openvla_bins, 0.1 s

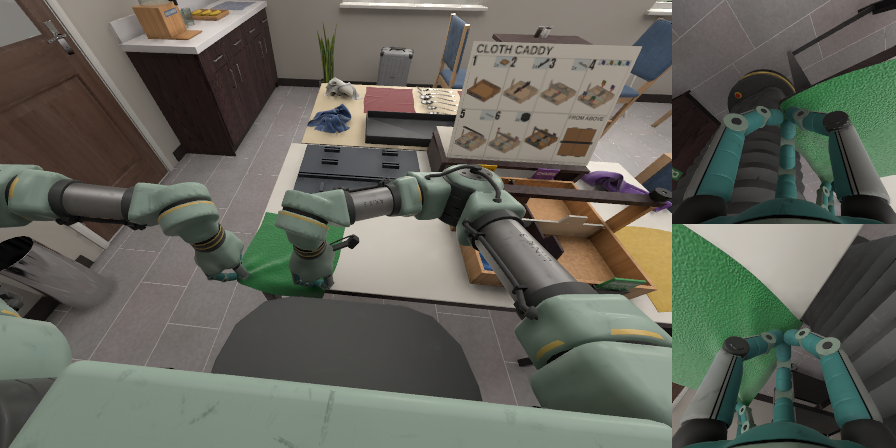R -48 133 536, 0 61 79, -13 78 -61, 2, tips 0 -9 146, 7 4 146, -8 4 147. L -240 121 550, 0 61 79, 6 -79 61, 1, tips 0 10 144, 5 -6 142, -8 1 142. Base. Head 5 52. Camera 531, 0 -61 -79

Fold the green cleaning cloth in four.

128 127 127 128 128 128 22 128 128 128 128 128 128 128 128 128 128 128 128 128 128 128 8 128 128 128 128 128 128 128 128 128 128 128 128 128 128
